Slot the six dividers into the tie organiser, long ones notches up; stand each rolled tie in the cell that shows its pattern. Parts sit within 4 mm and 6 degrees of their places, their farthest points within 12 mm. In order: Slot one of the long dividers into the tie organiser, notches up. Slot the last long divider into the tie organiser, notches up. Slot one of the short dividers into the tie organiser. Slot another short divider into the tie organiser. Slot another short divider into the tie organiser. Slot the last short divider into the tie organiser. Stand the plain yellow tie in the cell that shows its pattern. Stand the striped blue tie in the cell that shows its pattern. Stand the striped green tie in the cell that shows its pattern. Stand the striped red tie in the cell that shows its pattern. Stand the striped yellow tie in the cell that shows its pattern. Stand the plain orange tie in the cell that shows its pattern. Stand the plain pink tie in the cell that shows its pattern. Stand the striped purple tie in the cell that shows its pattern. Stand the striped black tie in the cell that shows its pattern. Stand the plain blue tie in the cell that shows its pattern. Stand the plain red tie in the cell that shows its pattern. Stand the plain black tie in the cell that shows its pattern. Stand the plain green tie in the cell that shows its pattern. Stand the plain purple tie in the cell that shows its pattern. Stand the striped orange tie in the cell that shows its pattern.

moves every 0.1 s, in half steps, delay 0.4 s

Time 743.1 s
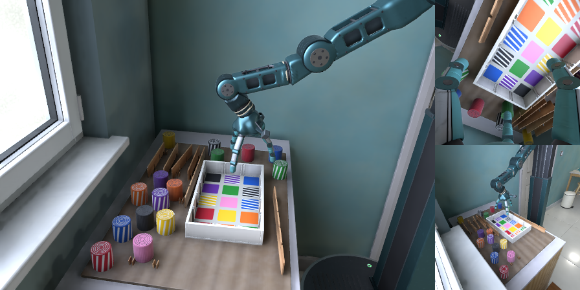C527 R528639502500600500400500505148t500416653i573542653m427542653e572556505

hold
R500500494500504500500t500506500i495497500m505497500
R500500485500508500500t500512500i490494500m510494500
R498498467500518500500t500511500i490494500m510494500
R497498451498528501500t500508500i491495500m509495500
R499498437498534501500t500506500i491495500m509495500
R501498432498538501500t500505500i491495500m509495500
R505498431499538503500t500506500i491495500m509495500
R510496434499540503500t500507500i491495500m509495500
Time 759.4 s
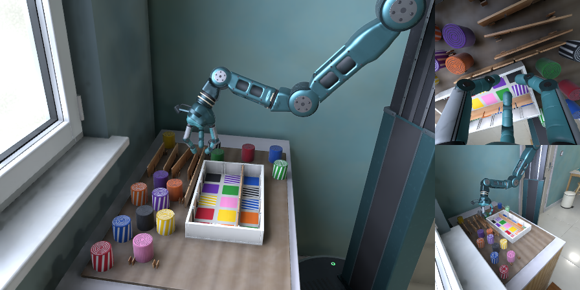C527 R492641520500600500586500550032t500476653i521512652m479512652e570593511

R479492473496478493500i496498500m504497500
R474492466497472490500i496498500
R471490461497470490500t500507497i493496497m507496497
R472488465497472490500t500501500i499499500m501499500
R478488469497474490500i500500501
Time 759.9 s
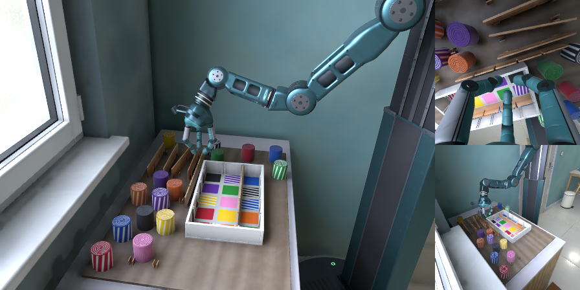C527 R490641518502600499584499555023t500482653i518510652m482510652e567591511

R484492478498482494500t500497501
R489496485499488496500
hold
hold
R502500499
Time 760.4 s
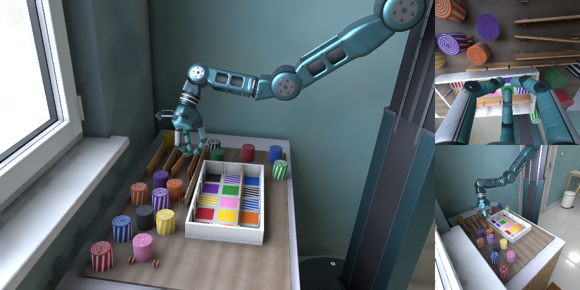C527 R484638509511599498567494574014t500485652i514508652m487508652e554578510

hold
hold
hold
R500510500e500510500
R500526500e500528500
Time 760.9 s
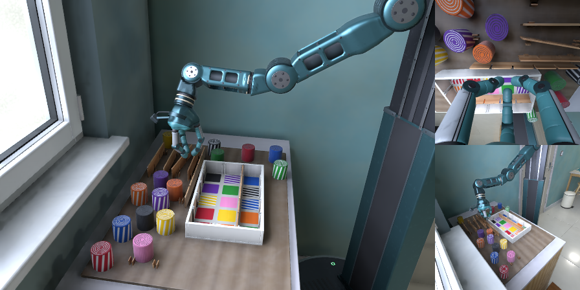C527 R482638507513599498563493578016t500484652i514508653m486508652e551574510

R500542500e500542500
R498550501e500546500
R498552501e500546500
R500546500e500546500
R500532500e503542501
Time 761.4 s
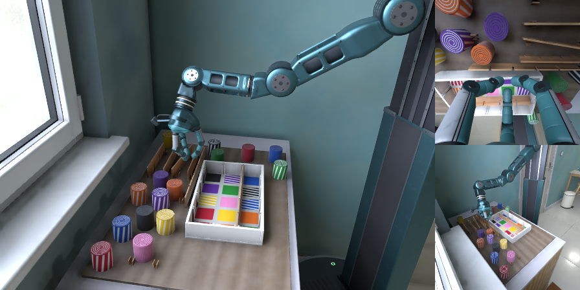C527 R482641507513599498563493578016t500484652i514508653m486508652e551577509

R500514500
hold
hold
hold
hold
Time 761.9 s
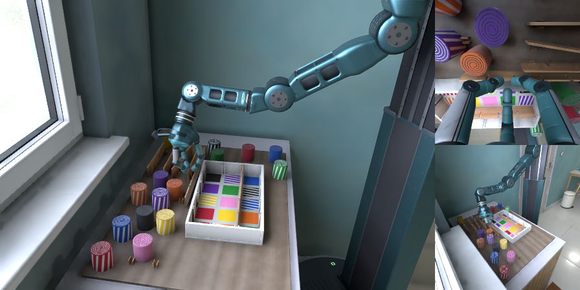C527 R482653507513599498563493578016t500484652i514508653m486508652e551589510

R509508501
R515516501498500501500
R511520501
R503520501
R500520500
R500520500
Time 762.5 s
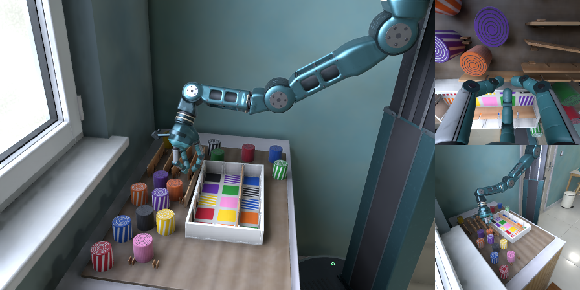C527 R483653507513599498563493578016t500484652i514508653m486508652e551590510

R499514498
R500508500
hold
hold
hold
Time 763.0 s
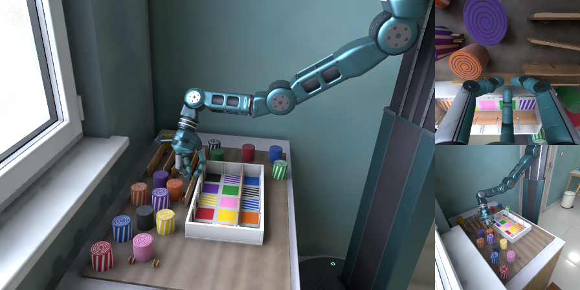C527 R484658507513599497563494578016t500484652i514508653m486508652e552591510

hold
R497502499
R494502500
R492500501m498501501
R490498501m499500500
R494500500
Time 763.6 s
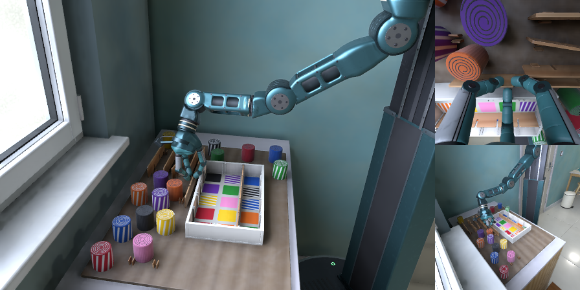C527 R484659507513599497563494578015t500484652i514508653m487508652e552591510

R498502501
R500506500
R500508500
R500510500
R500508500
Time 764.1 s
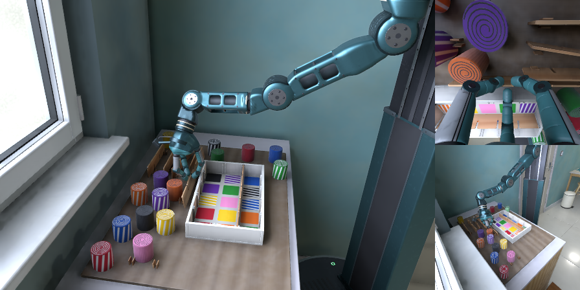C527 R482660507513599497563494578016t500484652i514508653m486508652e550587510

R502506499
hold
hold
hold
Rm500500501
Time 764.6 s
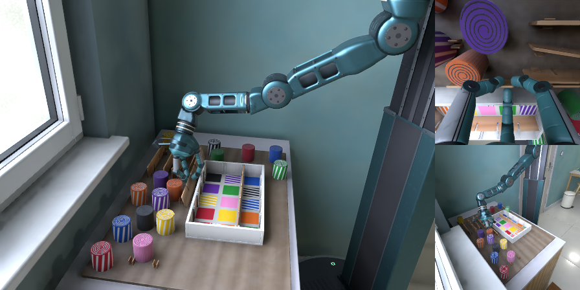C527 R482661507512599497563494578016t500484652i514508653m486508652e549586510

Ri499500500m499500501
Rt500505500i495497500m503498500
R501504502m504498500
Rt500505500i495497500m504498500
R500500500t500505500i499499499m499500500
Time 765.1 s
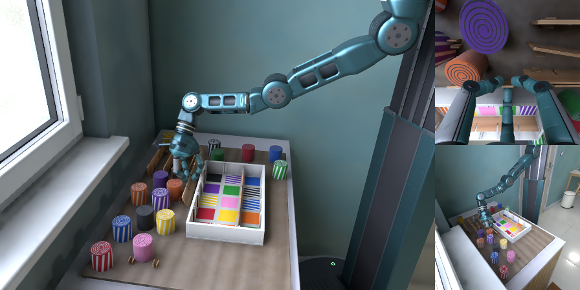C527 R482661507513599497563494578015t500484652i514508653m487508652e549586510

Rt500505500
Rt500506499
Rt500507497i492495496m509495496
Rt500517489i478487485m522487485
Rt500524482i470483475m532482475
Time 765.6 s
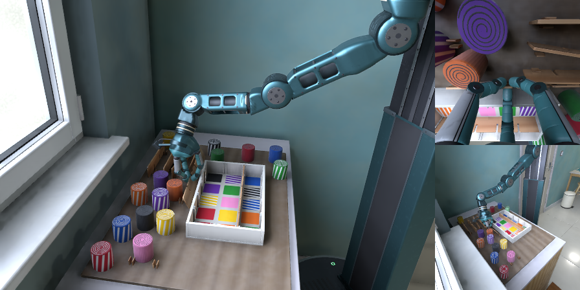C527 R482662507513599497563494578008t500490653i511506653m488507653e549586510

Rt500524483i471483475m531482474
Rm531482474
Rt500523483i471483475
Rt500524483i471483474m532481473
R498494501t500525482i470483473m533481472
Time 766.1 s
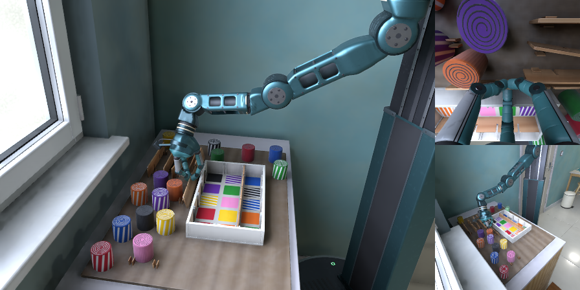C527 R483662507513599497563494578000t500494651i506504650m490506651e549587510

R498484501m533481471
R500462500t500525481i469482472m534481470
R502440499
R504418494
R510404486
R524416465499498503500
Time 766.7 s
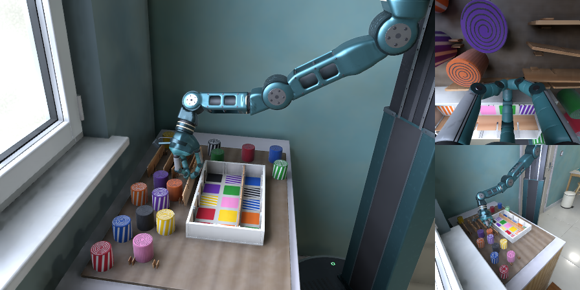C527 R482660507513599497563494578000t500495651i506503650m490506651e549587510

R544448435497498505500
R560482413498498507500
R564502406498496507500
R563516410496496506500
R557522416496498506500
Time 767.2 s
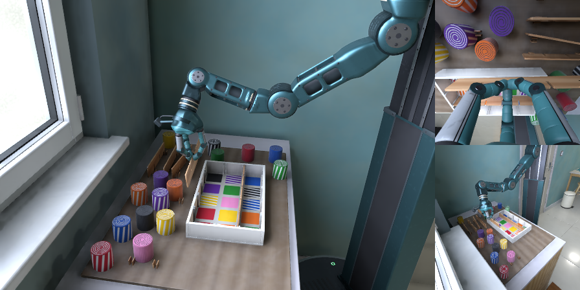C527 R486639502510599497562496578000t500495651i506503650m490506651e553593508

R546520433497498505500
R531512454497498503500
R517510476
R507514489
R500512500
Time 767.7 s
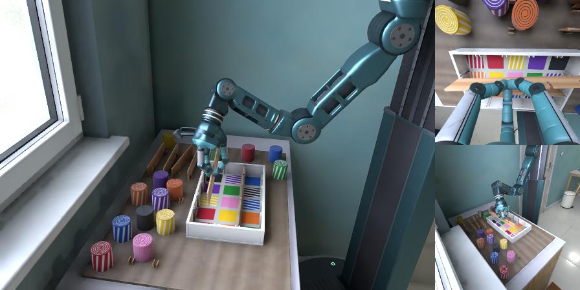C527 R502641479504600495561502580000t500495651i506503650m490506651e569609498

R499506503
hold
R500500500
hold
R500498500501502504500
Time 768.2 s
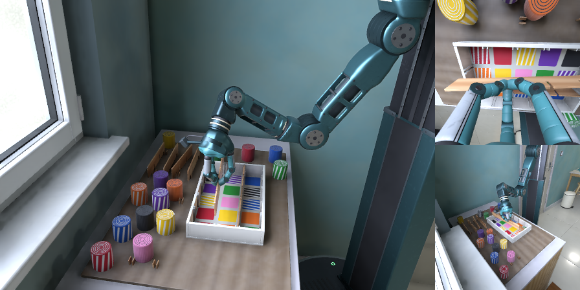C527 R505644474503600493560503580000t500495651i506503650m490506651e574612495

R502498499502504508500
R504498499503506510500
R506496498503506510500
R504498499502504508500
R502504499
R500506500
hold
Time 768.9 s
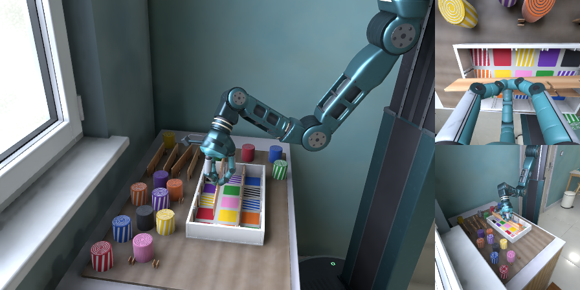C527 R505644474499600495562505578000t500495651i506503650m490506651e577614495

hold
R500500500
hold
R500502500
R500504500
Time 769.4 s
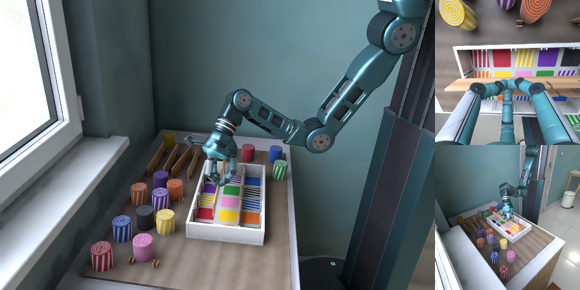C527 R505644474495600496563506577000t500495651i506503650m490506651e579615494

R500510500
R500516500
R502522499502500499500
R501526497506500500500
R499528496508500499500
R499526496508500499500
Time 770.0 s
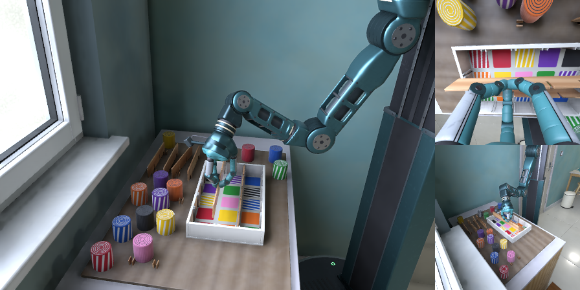C527 R505646474495600496563506577000t500495651i506503650m490506651e580615494

R499518498
hold
R500500500
hold
hold
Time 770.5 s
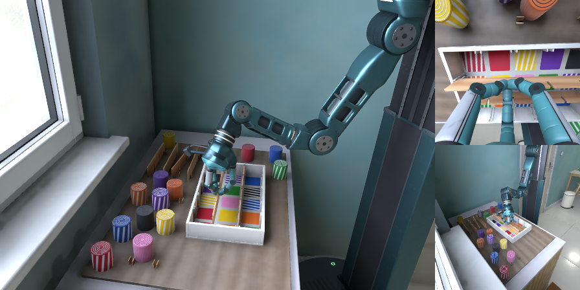C527 R505653474496600501563502578000t500495651i506503650m490506651e581616493

R500506500
R500518500
R500528500
R500530500
R502524499
R502516499
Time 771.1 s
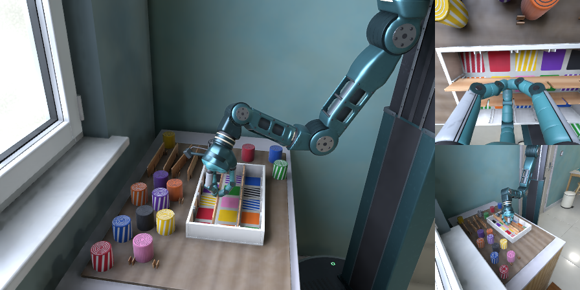C527 R505654474496600501563502578000t500495651i506503650m490506651e581616493

R500510500
hold
hold
Rt500519488i477487482m525485481
R500506500t500506497i493496496m508495496
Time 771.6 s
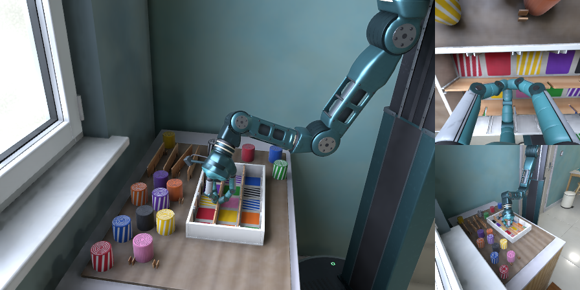C527 R505660474496600501563502578000t500495651i506503650m490506651e583617493

Rt500499500i501500500m499500500
Rt500499500
Rt500498499i501501499m499500499
R500504500i502501500m499501500
R500500500t500492500i505503501m495503500
R502494499t500484502i513507502m488507501
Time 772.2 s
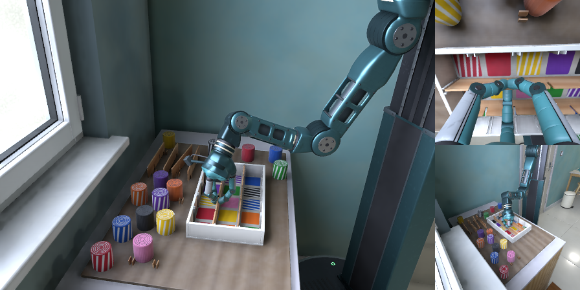C527 R505660474495600501563502578002t500493651i507504651m489506652e583617493

R500480500t500485502i512507502m490506501
R499466503t500492501m495503500
R490446516500506500500i503502501m500500501
R483436533500514500500m501499500
R468444557498524501500
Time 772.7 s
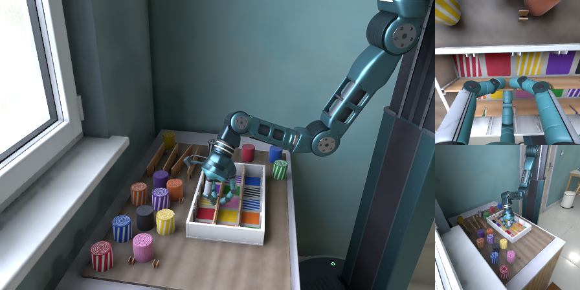C527 R505660474496600501563502578017t500484651i513507651m483510652e583617493

R457464575496534501500
R452480585496538501500
R450490587497538503500
R450496587497538503500
R450500587497538503500
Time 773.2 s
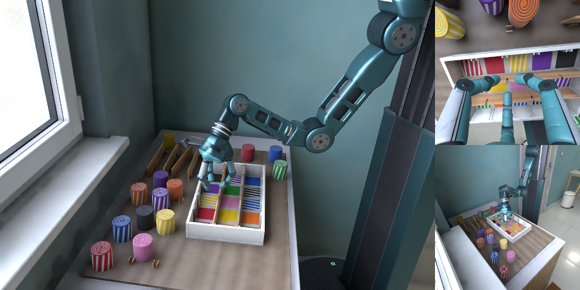C527 R502647480495600501570503571032t500476652i521512653m478512653e578614495

R450502587499536503500
R450504587499536504500
R450504586499538504500
R452506585497538505500
R452508585498538507500
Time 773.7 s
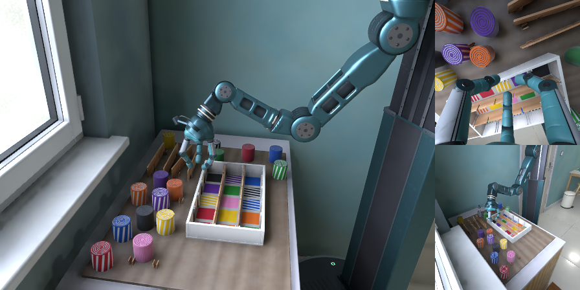C527 R489644503494600499590506543032t500476652i521512653m479512652e570609503

R452508585500538506500
R454506580501536504500
R458506572501532504500
R467506555499524504500
R478502536501514504500
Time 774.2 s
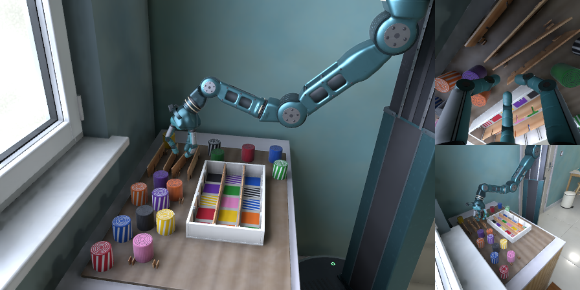C527 R475646526490600499599510510032t500476652i521512653m479512652e562601512

R491500518501506502500
hold
hold
hold
R499506498
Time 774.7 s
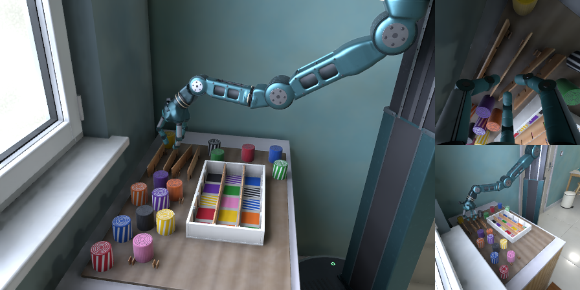C527 R466648543488599502598512485032t500476652i521512653m479512652e553589519

R499516498e501516497
R499526498e501530497
R500526500e501532497
R500514500
hold
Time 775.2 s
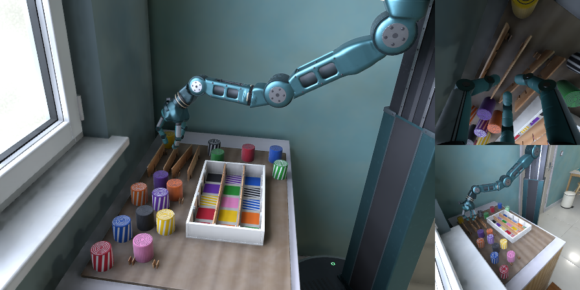C527 R466648543488599502598513485032t500476652i521512653m479512652e553589519

hold
R500518500500502500500t500504500i496498500m504498500
R498534501t500505500i495497500
R496540501t500505500i495497500m504498500
R496536501t500505500i495497500m504498500
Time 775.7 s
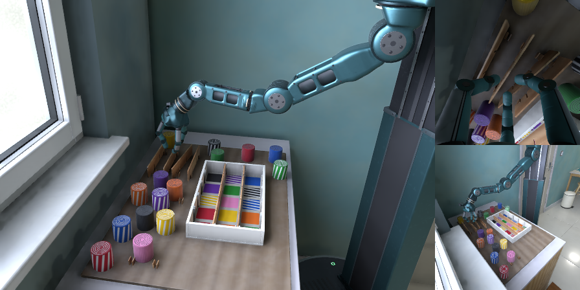C527 R465652543487599502598513485032t500476652i521512653m479512652e553594519

R496528501t500505500i495497500m504498500
R498520501t500505500i495497500m504497500
Rt500505500i495497500m504497500
R500504500t500505500i495497500m504497500
Rt500505500i495497499m505497500
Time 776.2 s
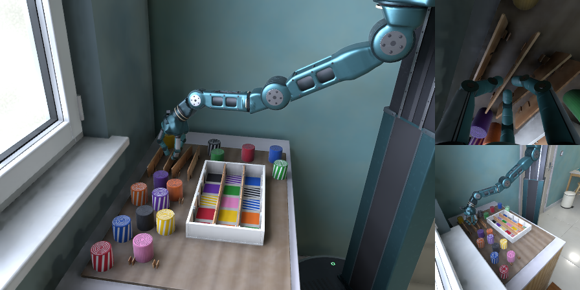C527 R465661543488599502598512484019t500483652i515508653m484509653e551591519

Rt500499500i499500499m505497500
Rm505497500
Rm506496499
Rt500508497i492495496m508495495
Rt500519490i478487485m521488484
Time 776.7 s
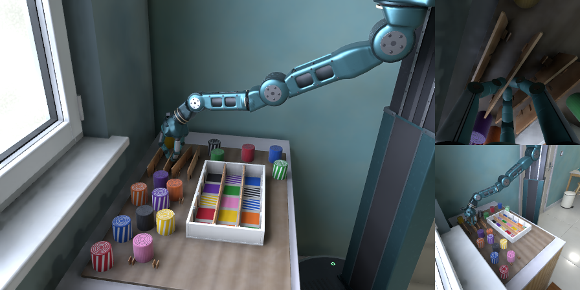C527 R465662543487599502598513484007t500488653i510506654m489506653e549588520

Rt500528482i468482473m531482471
Rt500530479i467481469m533481467
Ri468482470
R497488499m532481469e501496497
R496472499t500529480e501480497
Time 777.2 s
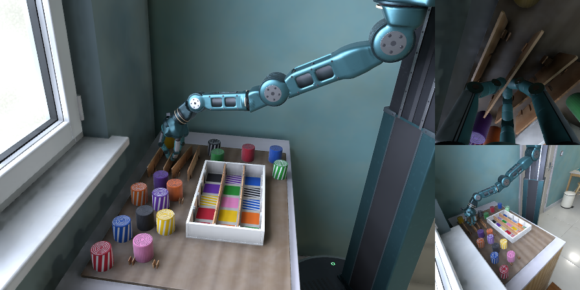C527 R465663543488599502598513484001t500488652i506504651m494504652e549588520

R496456499e504470499
R498444501e506470498
R502450499e506466498
R502456499e502460499
R500458500e500456500
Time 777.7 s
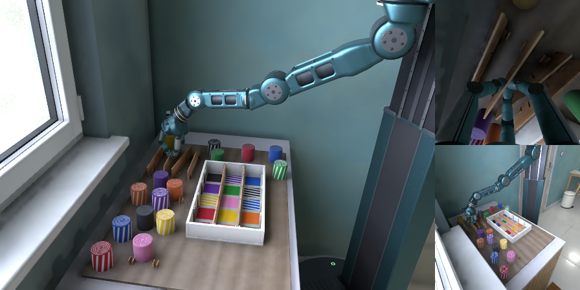C527 R465659543488599502598512484000t500489652i506503651m494503651e550587520

R500460500e500456500
R500466500e496452501
R500478500e494454502
hold
hold
